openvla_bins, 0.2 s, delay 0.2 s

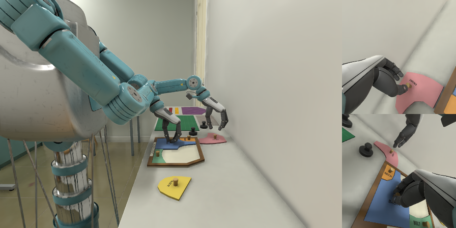R 1 107 841, -2 98 20, 95 8 -31, 7, tips 14 35 125, 21 56 126, 4 57 125. L 202 58 888, 1 98 22, -93 -7 36, 24, tips 15 -27 124, 22 -67 126, 4 -66 125. Base. Camera 319, -1 -98 -22

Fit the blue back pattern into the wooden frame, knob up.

128 128 128 128 128 128 0 129 128 128 128 128 128 128 128 128 128 128 128 128 128 128 65 128 128 128 128 128 128 128 128 128 128 128 128
